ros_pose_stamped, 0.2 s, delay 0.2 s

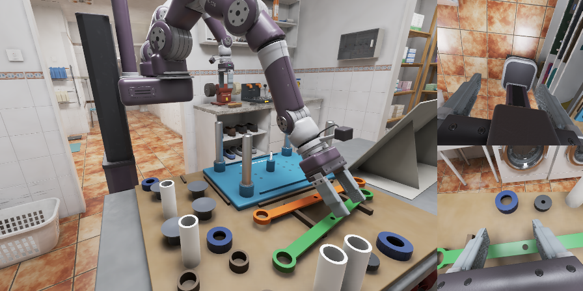R 302 -661 924, 14 -67 -72, -98 -20 0, 72. L 439 179 1137, 0 0 -100, 0 -100 0, 94. Base. Camera -108 -884 1192, 40 86 -32, 90 -43 -2
right_pose: {position: {x: 0.3020, y: -0.6606, z: 0.9241}, orientation: {x: 0.721, y: -0.585, z: 0.287, w: 0.235}}
right_gripper: {position: 0.0721}
left_pose: {position: {x: 0.4388, y: 0.1795, z: 1.1367}, orientation: {x: -1.000, y: 0.000, z: 0.001, w: 0.000}}
left_gripper: {position: 0.0940}
base: {forward: 0.0000, left: 0.0000, turn_left: 0.000}

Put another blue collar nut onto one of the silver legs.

right_pose: {position: {x: 0.3196, y: -0.7354, z: 0.9165}, orientation: {x: 0.690, y: -0.620, z: 0.279, w: 0.248}}
left_pose: {position: {x: 0.4387, y: 0.1795, z: 1.1366}, orientation: {x: -1.000, y: 0.000, z: 0.000, w: 0.000}}
